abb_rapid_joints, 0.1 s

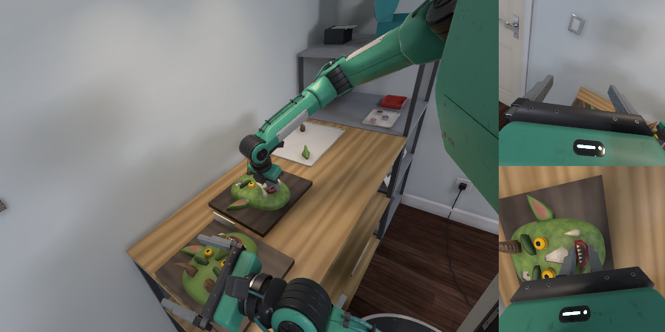R joints 42 52 -72 95 54 -91 -14, 481 -388 80, -19 -29 -94, -85 53 1, 24. L joints -5 9 -22 118 -14 -25 -147, 577 92 285, 95 -30 -7, -27 -93 23, 110. Torso joints 854. Base. Camera 374 338 688, 20 -80 -57, -98 -16 -13
T_ROB_R: MoveAbsJ [41.8,51.8,-71.8,94.7,54.3,-91.4,-14.3], vmax, fine, tool0;
T_ROB_R: g_MoveTo 24.3;
T_ROB_L: MoveAbsJ [-5.2,9.3,-22.4,117.8,-13.5,-24.6,-147.4], vmax, fine, tool0;
T_ROB_L: g_MoveTo 110.0;
Set_torso [853.9];
Set_base [0.0,0.0,0.0];

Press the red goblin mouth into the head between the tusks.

T_ROB_R: MoveAbsJ [42.0,51.9,-71.6,94.8,54.6,-91.7,-14.4], vmax, fine, tool0;
T_ROB_R: g_MoveTo 38.7;
T_ROB_L: MoveAbsJ [-5.2,9.2,-22.4,117.6,-13.6,-24.5,-147.4], vmax, fine, tool0;
Set_base [-0.1,0.0,0.0];
